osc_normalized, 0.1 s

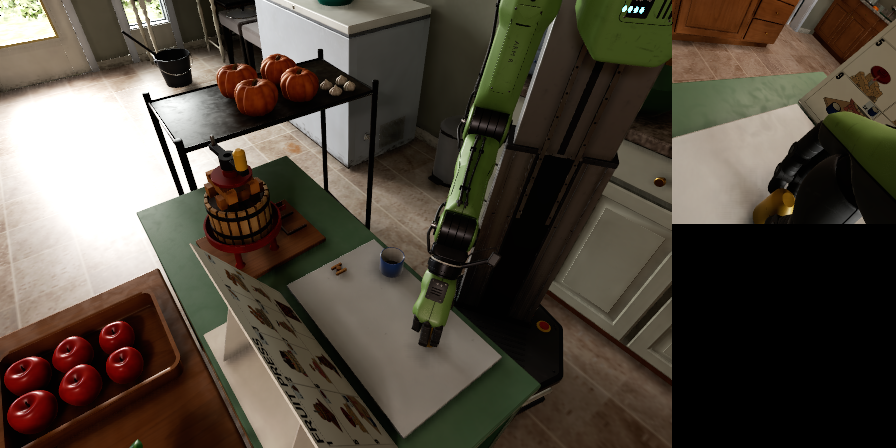R 471 -194 45, 0 0 -100, 100 -9 0, 17, tips 14 30 124, 24 61 126, 7 62 125, -10 41 62. Base. Camera 953 -198 771, -67 -29 -68, -38 93 -2

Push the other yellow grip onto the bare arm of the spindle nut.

[0.000, 0.000, 0.000, 0.000, 0.000, 0.000, 0.95, 0.000, 0.000, 0.000, 0.000, 0.000, 0.000, 0.000, 0.000, 0.000, 0.000, 0.000, -0.010, 0.000, 0.000, 0.000]
